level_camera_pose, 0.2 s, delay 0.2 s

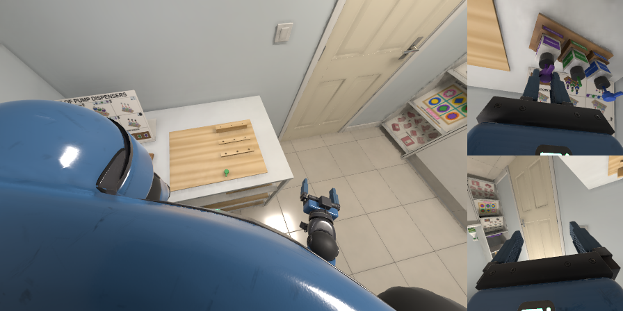R 331 593 184, 35 34 87, -93 0 37, 94. L -526 647 409, -6 94 33, -98 0 -20, 25. Base. Camera 817, 0 88 48, 100 0 0
R583648296535534587407500537094 L368662352494594533402500480025 B500500500

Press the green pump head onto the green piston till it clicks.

L368660352494594533402500480040
